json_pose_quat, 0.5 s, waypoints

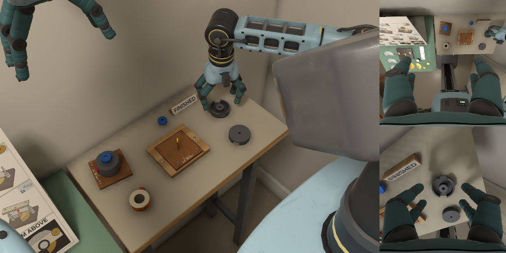R 533 -266 53, 0 0 -100, -43 -90 0, 68, tips 19 -43 131, 19 42 131, -19 42 131, -19 -42 131. L 486 85 446, 0 0 -100, 0 -100 0, 112, tips 19 66 131, 19 -66 131, -19 -66 131, -19 66 131. Base. Camera 46 187 765, 51 -36 -78, -62 -78 -4
{"right": {"position": [0.533, -0.266, 0.053], "rotation": [0.001, -0.976, 0.219, 0.001], "gripper": 0.068, "thumb": [0.019, -0.043, 0.131], "index": [0.019, 0.042, 0.131], "middle": [-0.019, 0.042, 0.131], "ring": [-0.019, -0.042, 0.131]}, "left": {"position": [0.486, 0.085, 0.446], "rotation": [0.001, -1.000, 0.000, 0.001], "gripper": 0.112, "thumb": [0.019, 0.066, 0.131], "index": [0.019, -0.066, 0.131], "middle": [-0.019, -0.066, 0.131], "ring": [-0.019, 0.066, 0.131]}, "base": [0.000, 0.000, 0.000]}

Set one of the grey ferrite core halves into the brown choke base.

{"right": {"position": [0.533, -0.267, 0.039], "rotation": [0.000, -0.976, 0.220, -0.002], "gripper": 0.060, "thumb": [0.019, -0.038, 0.131], "index": [0.019, 0.038, 0.131], "middle": [-0.019, 0.038, 0.131], "ring": [-0.019, -0.038, 0.131]}, "left": {"position": [0.485, 0.085, 0.446]}}
